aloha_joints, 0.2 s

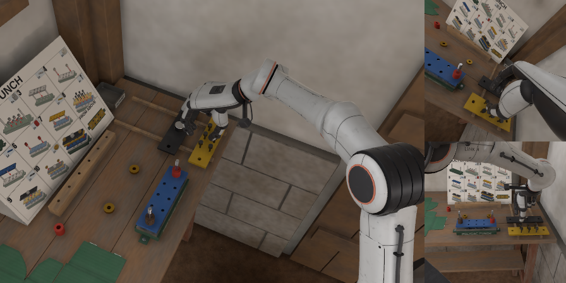R joints 97 30 87 28 53 -90, 102 -678 104, 2 -2 -100, 69 -72 3, 41, tips 21 35 177, 34 97 178, 9 97 178, -14 57 94, -31 55 84. Torso joints 460. Base. Camera 487 -39 997, -35 -52 -78, -90 42 12
[1.687, 0.515, 1.513, 0.495, 0.925, -1.575, 0.30, 0.021, 0.035, 0.177, 0.034, 0.097, 0.178, 0.009, 0.097, 0.178, -0.014, 0.057, 0.094, -0.031, 0.055, 0.084, 0.460, 0.000, 0.000, 0.000]

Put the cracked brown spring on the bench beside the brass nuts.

[1.619, 0.429, 1.567, 0.457, 0.912, -1.473, 0.27, 0.021, 0.037, 0.177, 0.034, 0.095, 0.178, 0.009, 0.096, 0.178, -0.014, 0.057, 0.094, -0.030, 0.055, 0.084, 0.460, 0.000, 0.000, 0.000]
